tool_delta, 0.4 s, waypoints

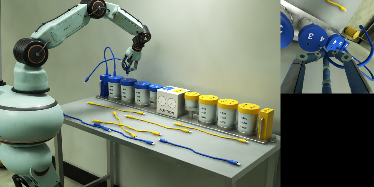R -74 470 2219, -36 84 40, -60 -54 59, 8, tips 0 -16 144, 11 2 146, -10 2 145. Base. Camera 676, 0 27 96, 100 0 0

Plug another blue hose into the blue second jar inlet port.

R497494513498502500508t500518490i469485475m530486476 B500500500
